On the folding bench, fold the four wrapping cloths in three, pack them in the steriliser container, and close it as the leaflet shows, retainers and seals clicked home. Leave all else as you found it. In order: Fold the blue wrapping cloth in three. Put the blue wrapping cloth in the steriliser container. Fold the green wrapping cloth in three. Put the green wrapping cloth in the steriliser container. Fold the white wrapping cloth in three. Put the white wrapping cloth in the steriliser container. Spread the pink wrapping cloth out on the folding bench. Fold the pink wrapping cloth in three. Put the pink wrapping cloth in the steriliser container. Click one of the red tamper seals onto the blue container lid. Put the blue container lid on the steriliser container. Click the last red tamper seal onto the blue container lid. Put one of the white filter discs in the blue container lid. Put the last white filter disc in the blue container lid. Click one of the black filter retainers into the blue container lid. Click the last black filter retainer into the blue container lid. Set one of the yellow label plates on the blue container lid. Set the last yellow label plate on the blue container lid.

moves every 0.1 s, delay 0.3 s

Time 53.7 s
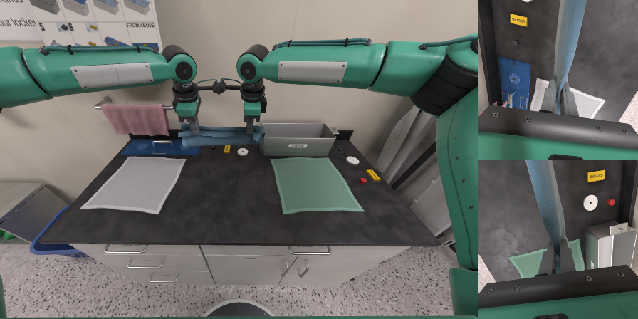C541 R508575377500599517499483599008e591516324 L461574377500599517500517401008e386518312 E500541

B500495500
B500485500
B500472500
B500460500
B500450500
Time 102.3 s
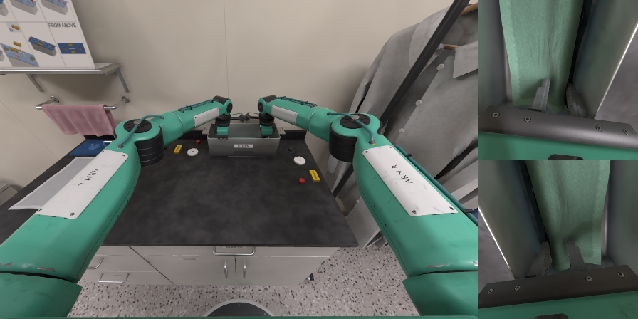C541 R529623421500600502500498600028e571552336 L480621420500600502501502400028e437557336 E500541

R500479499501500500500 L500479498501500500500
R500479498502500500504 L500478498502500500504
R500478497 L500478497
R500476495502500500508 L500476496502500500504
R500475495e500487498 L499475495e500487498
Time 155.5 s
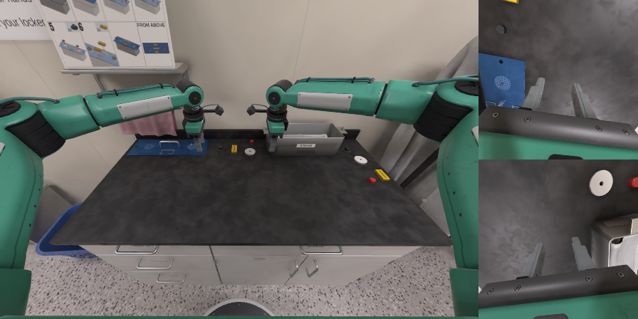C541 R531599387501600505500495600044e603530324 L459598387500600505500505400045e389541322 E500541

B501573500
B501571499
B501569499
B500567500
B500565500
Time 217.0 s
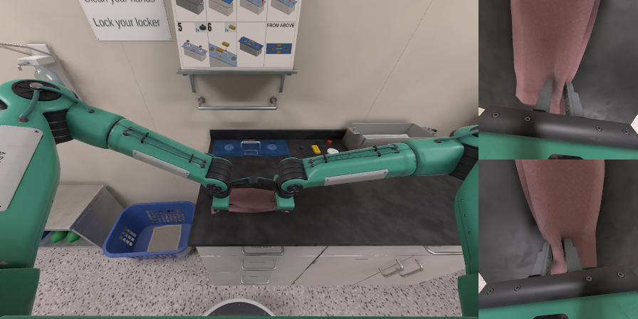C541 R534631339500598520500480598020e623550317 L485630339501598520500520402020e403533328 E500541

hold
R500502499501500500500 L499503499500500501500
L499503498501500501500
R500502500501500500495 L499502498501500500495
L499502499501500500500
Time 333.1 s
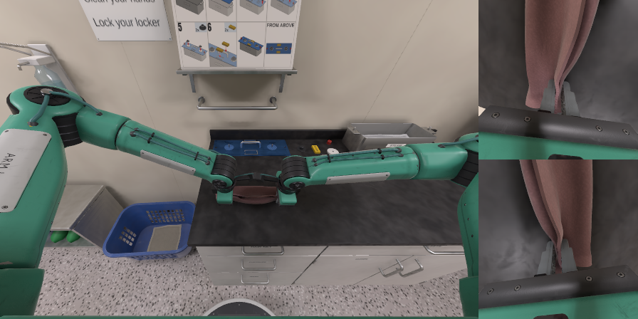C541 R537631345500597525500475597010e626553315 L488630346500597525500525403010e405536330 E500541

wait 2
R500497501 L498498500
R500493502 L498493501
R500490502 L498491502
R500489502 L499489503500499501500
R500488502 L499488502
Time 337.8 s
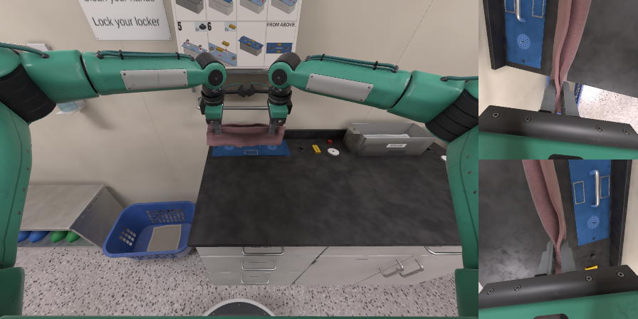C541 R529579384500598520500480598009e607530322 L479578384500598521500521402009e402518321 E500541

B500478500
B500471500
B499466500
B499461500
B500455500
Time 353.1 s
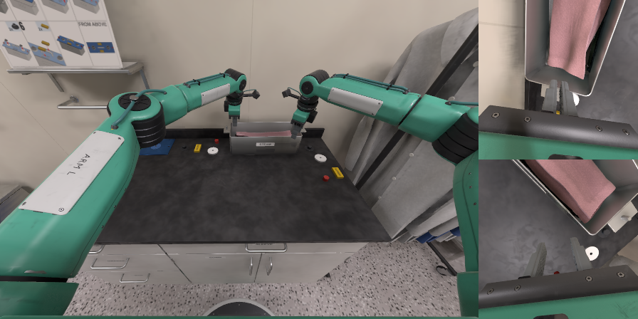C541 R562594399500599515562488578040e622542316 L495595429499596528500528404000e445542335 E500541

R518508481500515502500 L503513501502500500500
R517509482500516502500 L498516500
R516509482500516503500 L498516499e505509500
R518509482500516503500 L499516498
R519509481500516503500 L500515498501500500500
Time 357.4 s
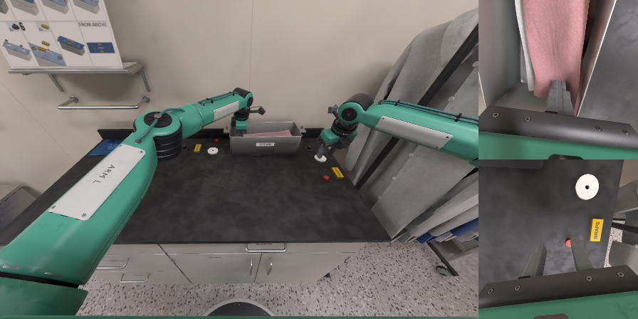C541 R585604378500598517597496524040e643548295 L501611423500599514500514401000e451552336 E500541

L492475498501500499500e495485499
L489472498503499499500
L490475498
L494483499501500500500
L497495498
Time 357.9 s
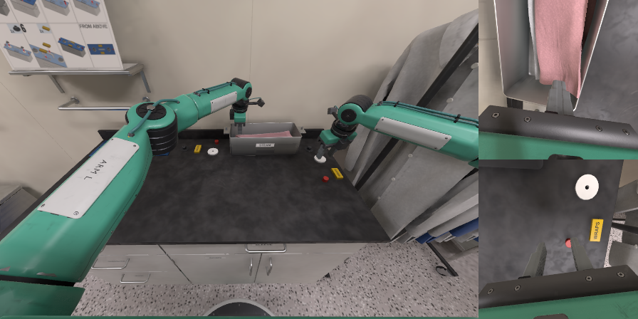C541 R585604378500598517597496524040e643548295 L498600423501599516501516401000e447544335 E500541

hold
hold
hold
hold
L501505496497500496500
L503511493494501493500
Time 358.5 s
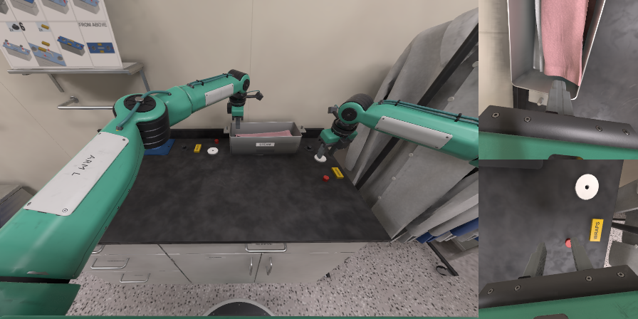C541 R585604378500598517597496524040e643548295 L497596423500599517501517401000e445542335 E500541

L503515492492501491500
L503514493493501491500
L502514494495500495500
L501513496
L501514497
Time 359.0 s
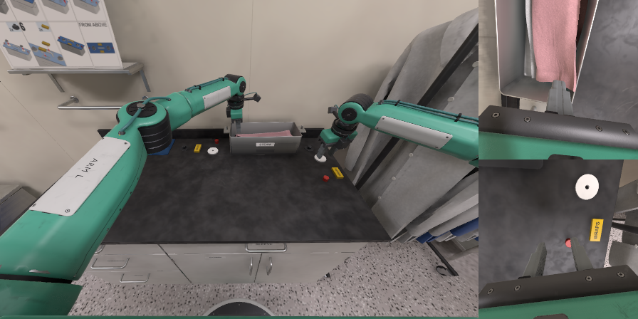C541 R585604378500598517597496524040e643548295 L499602421512599507501507400000e445548336 E500541

L499514498
L499515498
L499514498
L500507498
hold
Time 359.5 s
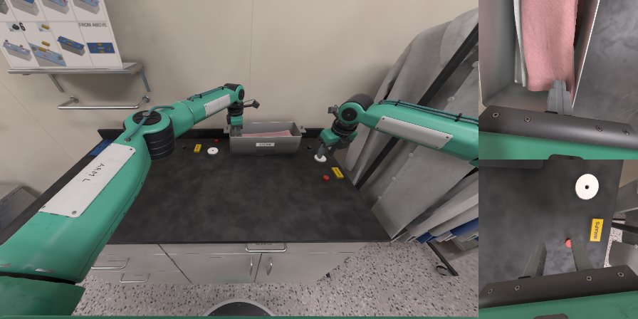C541 R585604378500598517597496524040e643548295 L499610420513599505501505400000e445553336 E500541

L499499498
hold
hold
hold
hold
L498499499
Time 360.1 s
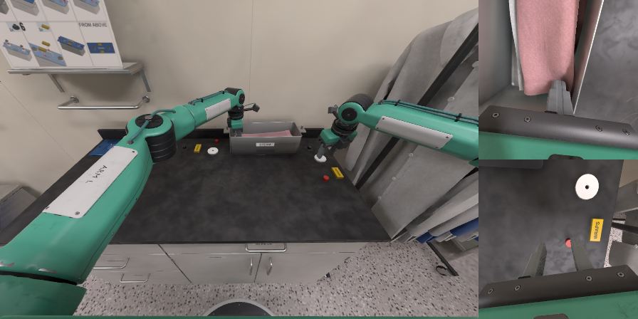C541 R585604378500598517597496524040e643548295 L500612421513599505501505400000e446554336 E500541

hold
L499500498
hold
hold
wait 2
L498501498
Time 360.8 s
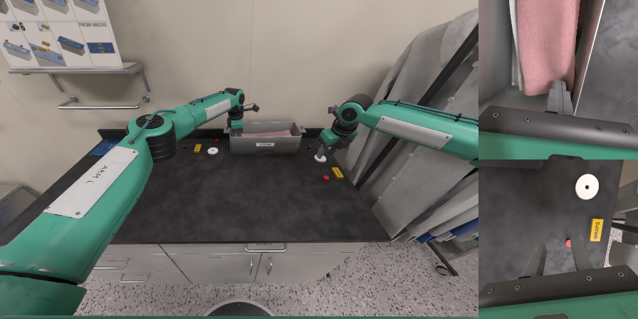C541 R585604378500598517597496524040e643548295 L499613421513599505501505400000e446554336 E500541

L498504498
L499505498
L499505498
L499505498501500499500
L499505498
L498505499
L499505498
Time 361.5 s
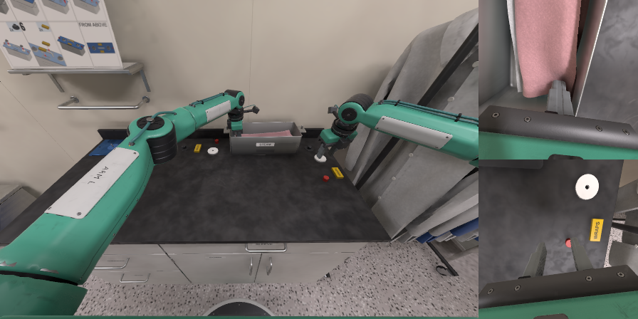C541 R585604378500598517597496524040e643548295 L499615421513599505501505400000e445556337 E500541

Re498501503 L500505498500501500500e509503499
L499505498e508502499
Re498497502
L498498499
hold
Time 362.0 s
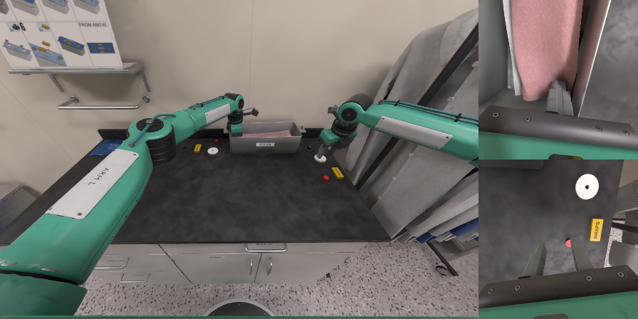C541 R585604378500598517597496524040e643548295 L500618421514599506501506400000e445556337 E500541

hold
hold
hold
hold
L498500501501499500500
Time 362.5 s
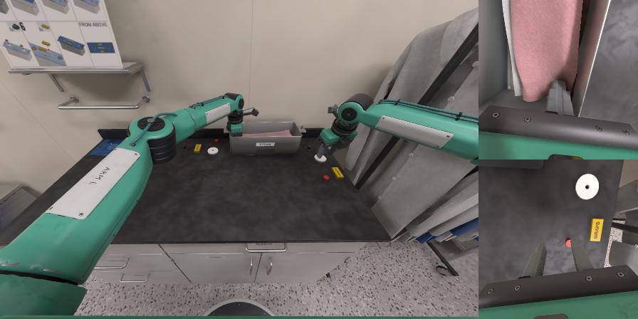C541 R585603378500598517597496524040e643547295 L499618421514599506500506400000e445556337 E500541

L498500503503499500500
L499500503504499500500
L498499503504499500500
L499500504504499500500
L499500504504499500500
L499500503503500500500
L498499503503500500500
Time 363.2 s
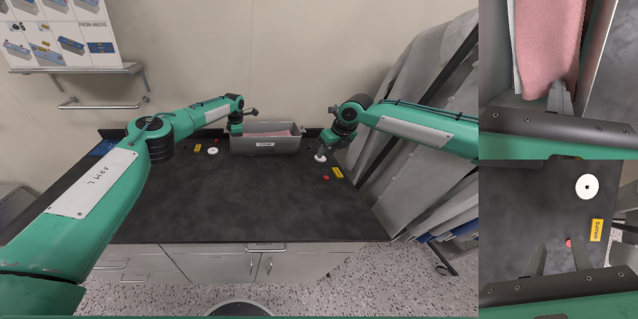C541 R585603378500598517597496524040e643547295 L499617423514598511502511401000e444555337 E500541

hold
L499500500
hold
hold
L498493498501500501500
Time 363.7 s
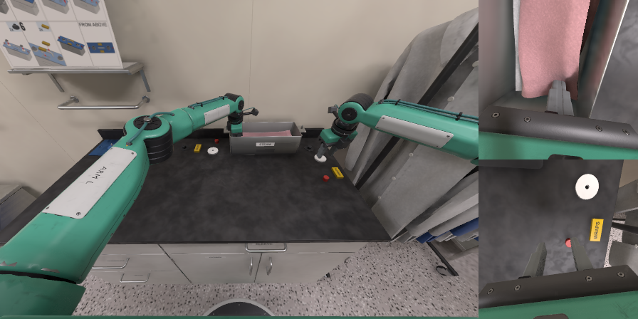C541 R585603378500598517597496524040e643547295 L499617425514598515503515401000e444555337 E500541

L498486498502500502500
L498482499502500502500
L497482499502500502500
L496480498502500503500
L494478497501500504500
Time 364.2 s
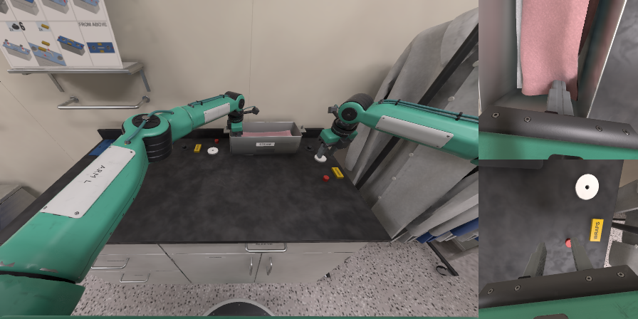C541 R585603378500598517597496524040e643547295 L499614425512598517502517401000e443552336 E500541

L494475497501499504500
L494476496502500505500
L493476496502500505500
L494478497501500504500
L496485498501500502500
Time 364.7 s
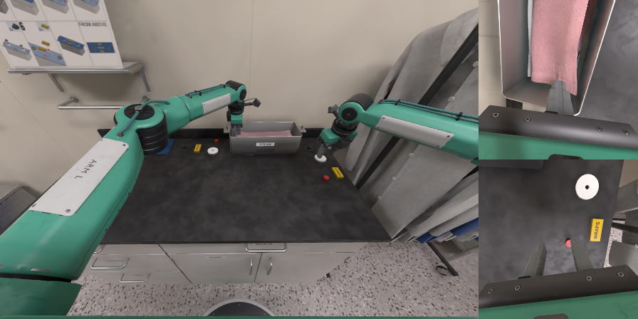C541 R585603378500598517597496524040e643547295 L497603424505598519502519402000e442545336 E500541

hold
hold
hold
hold
hold
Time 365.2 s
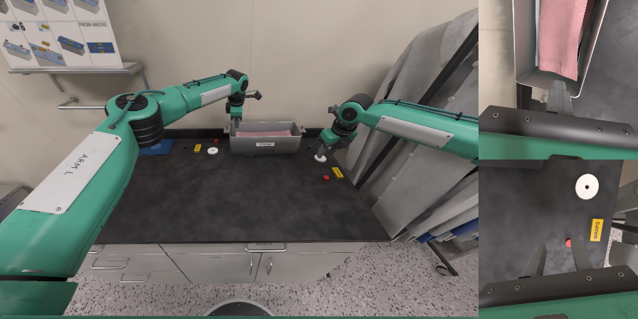C541 R585603378500598517597496524040e643547295 L495595424500598521500521402000e442542335 E500541

L500499498
L501499498
hold
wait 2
L486498495501500500510e486494499
Re499503502 L473497491503500500509
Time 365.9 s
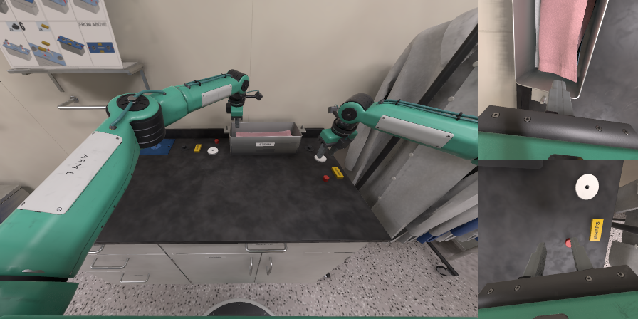C541 R585603378500598517597496524040e643547295 L496596424500598521500521402000e442542335 E500541

L467496490504500500500
L468497490503500500503
L470496491503500500500
L470497490503500500504
L470497490503500500500e469495493
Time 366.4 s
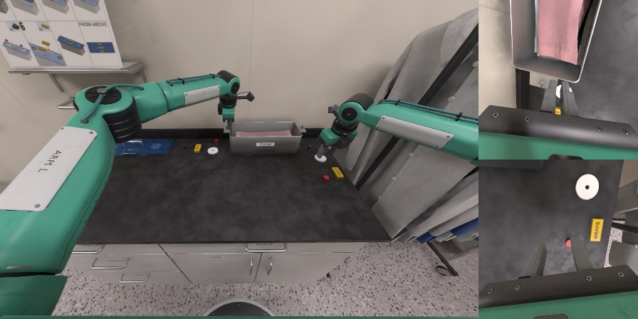C541 R585603378500598517597496524040e643547295 L484595420500597526500526403011e425537334 E500541

L469497491503500500500e471494492
L466498493503500500500e471497491
L464501495503500500504e471502491
L463502496504500500500e470501489
L463502496504500500500
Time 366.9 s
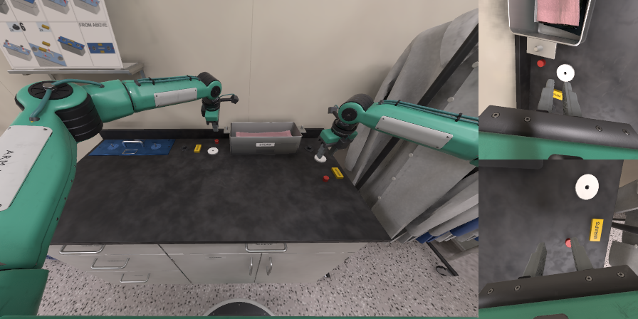C541 R585604378500598517597496524040e643547295 L468594416500595532500532405015e407534329 E500541

L463502495503500500500
L464502496503500500505
L463502496504500500500
L463502497504500500500e475504486
L464502496504500500500e478503487
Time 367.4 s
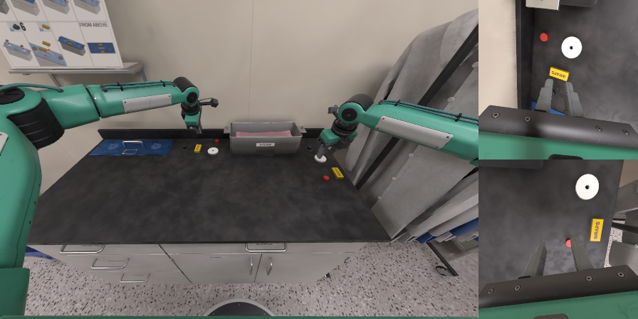C541 R585604378500598517597496524040e643547295 L449596414500592538500538408024e390535322 E500541

L464502496504500500504e478504486
L463502496503500500500e478505485
L463502496503500500500
L464502496504500500500
L464502496504500500504
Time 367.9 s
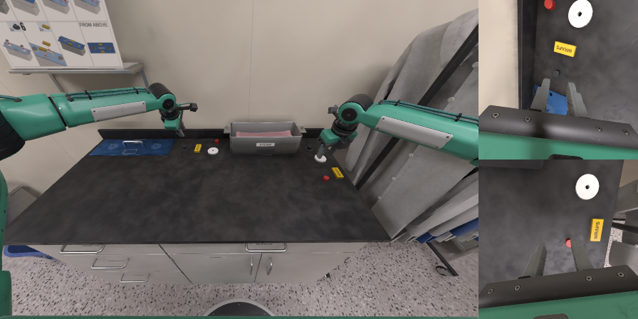C541 R585604378500598517597496524040e643548295 L429597413500589545500545411028e376536313 E500541

L464502496504500500500
L465502497504500500500e485505486
R502502497500502500500 L464503498503500500500
R505505494500504501500 L463505500504500500500
R506506493500505501500 L463506501504499500500
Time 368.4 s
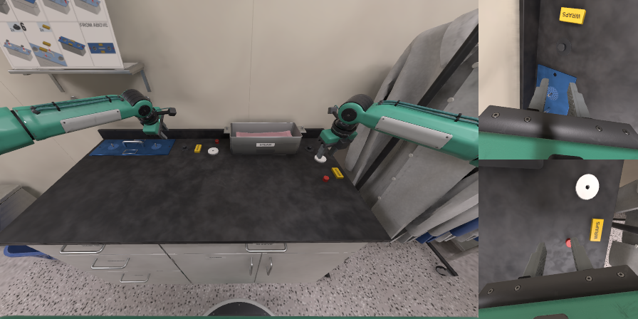C541 R585604378500598517597496524040e644548295 L410599411500586551500551414032e364540303 E500541

R505506493500505501500 L463506501504499500500
R505506494500505501500 L463506502504500500500e490507488
R506506494500505502500 L463506502504500500500e492507491
R506506494500505502500 L463506501503500500500e492508490
R506506493500505501500 L463506501503500500500e493508491
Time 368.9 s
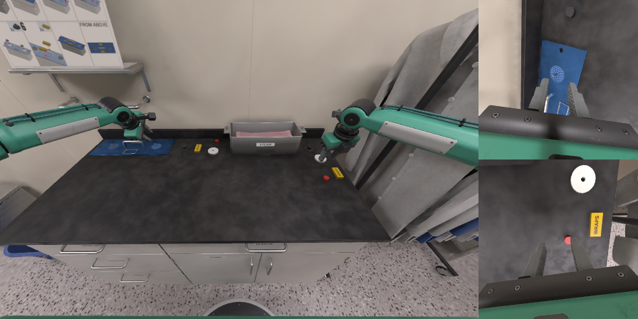C541 R588607376500599517599497515040e646549292 L390602412500582557501557418032e357544295 E500541

R506506493500505501500 L464505501504500500500
R505507494500504501500 L465506502504499500500
R504508495500504501500 L470507505
R504510496500503500500 L476507508502500500500
R504511497500502500500 L480507510
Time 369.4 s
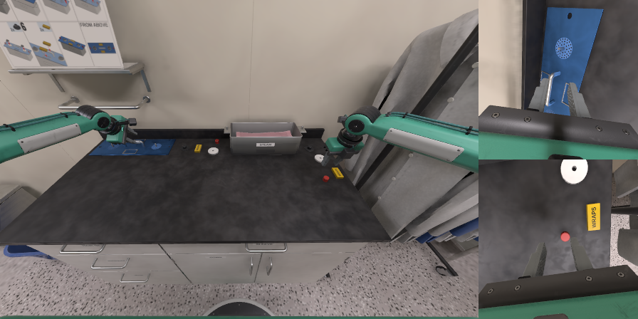C541 R591611373499599517600500506040e648551289 L370606414500578562501562422032e353549289 E500541

R504511496500502500500 L480508510
R504510496500502500500 L480508509
R504509497500502500500 L482507508501500500500
R502506498 L489504505
L496500501
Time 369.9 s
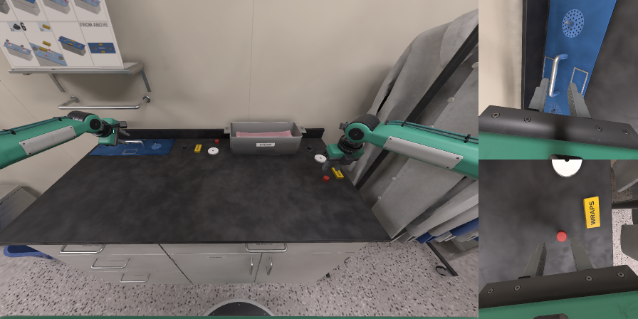C541 R593617371500599517600500502040e649553287 L358611419500577563502563423032e354553292 E500541

hold
hold
hold
hold
R501500499 L502499500
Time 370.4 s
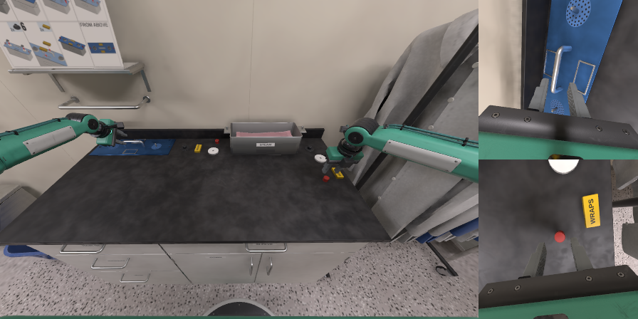C541 R593619371500599517600500501040e650554287 L355612420500577564501564423032e355555293 E500541

hold
hold
hold
R501506500501500500497
R502514500
R503517500
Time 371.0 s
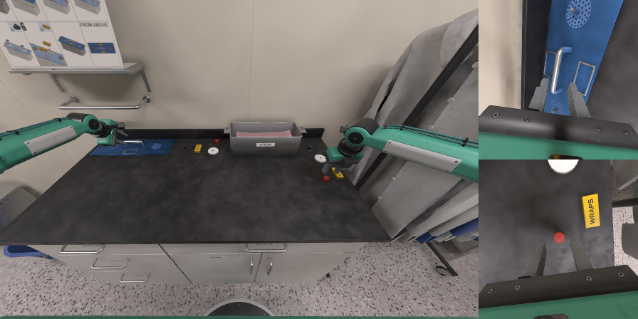C541 R593619371500599517600500501040e650554287 L355612421500577564501564423032e355555293 E500541

R502516501
R501514500
R500512500500501500497
R500511500
R500511500
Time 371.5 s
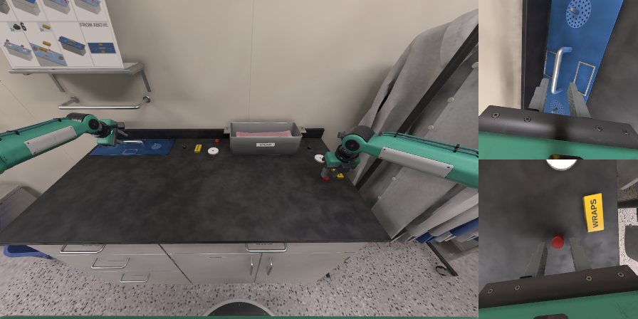C541 R594627371500598517600500501037e649557287 L355612421500577564501564423032e355555293 E500541

R500506499
R500501499
hold
hold
R501499499501500500495 L501505506e508501510
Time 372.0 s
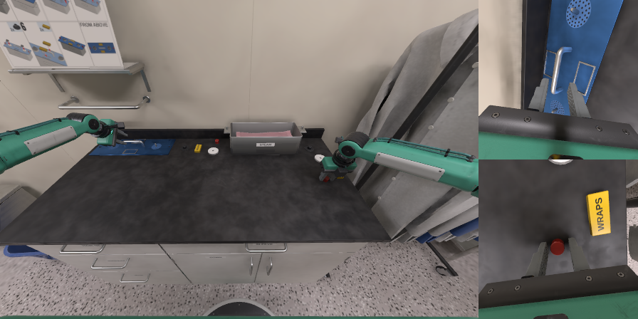C541 R594632372500598517600500500034e649559288 L355612421500577564501564423032e355555293 E500541

L501512513500499501497
R500499500500500500493 L502514516
R500499500500500500493 L501514514
R500499499500500500493 L500511510
R500499498500500500493 L500507506
L500505504
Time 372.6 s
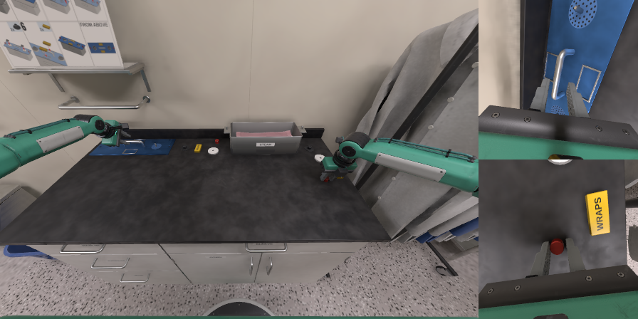C541 R594632372500598518600500500022e649558288 L355617426499577564502564423029e360557300 E500541

R500499499500500500493 L501505504
R501499499500500500504 L501506505
L501505505
L500505504
L500505503
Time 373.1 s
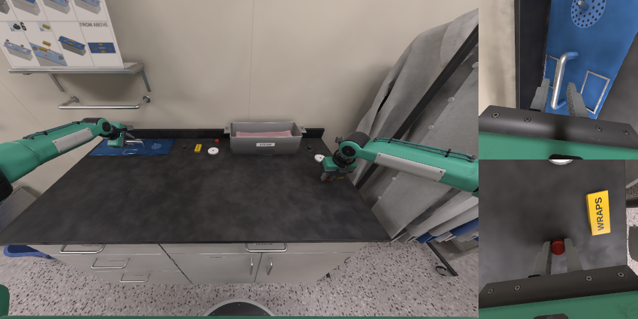C541 R594631372500598518600500500021e649558288 L355622430499577564502564423029e364560305 E500541

L500503502
hold
hold
hold
hold
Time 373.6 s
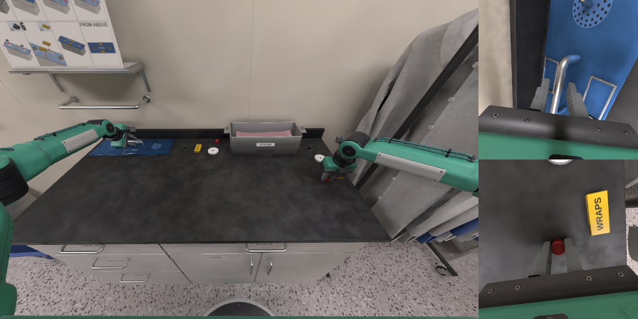C541 R594631371500598518600500500021e649558288 L355625433499577564502564423029e366563307 E500541

hold
L500498498
hold
hold
hold
L501499499501500500490
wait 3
L500498498500500500491
hold
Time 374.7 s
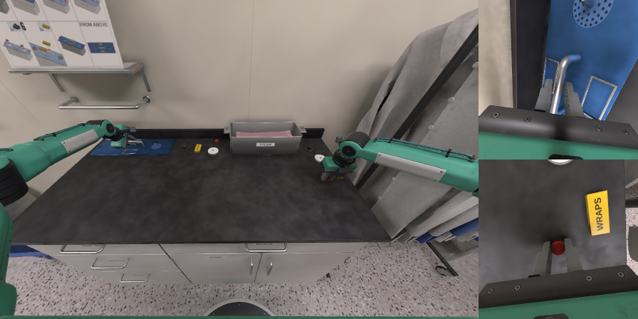C541 R594631371500598518600500500021e649558288 L355625433499576565502565424019e366563306 E500541

hold
R500499499
L501498499500500500494
L501498499500500500494
L501498499500500500494
hold
